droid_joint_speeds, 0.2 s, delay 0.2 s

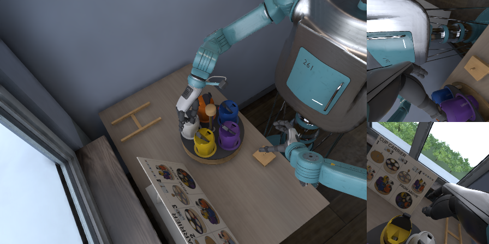R joints 54 29 -39 104 37 -88 47, 549 -148 266, 2 18 -98, 100 1 2, 9, tips 17 49 122, 21 99 126, 4 47 124. L joints 81 48 -101 109 -41 47 31, 347 46 202, 27 -74 -62, 94 33 1, 96, tips 15 12 123, 22 -106 124, 4 -107 125. Torso joints 420. Base. Camera 768 298 1015, -21 -51 -83, -83 54 -12

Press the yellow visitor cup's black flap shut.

[0.05, -0.21, -0.21, -0.35, -0.19, 0.10, -0.13, 0.87, 0.000, 0.000, 0.000, 0.000, 0.000, 0.000, 0.000, 0.000, 0.000, 0.00, 0.00, 0.00, 0.00, 0.00, 0.00, 0.00, 0.00, 0.000, 0.000, 0.000, 0.000, 0.000, 0.000, 0.000, 0.000, 0.000, 0.000, 0.000, 0.000, 0.00]
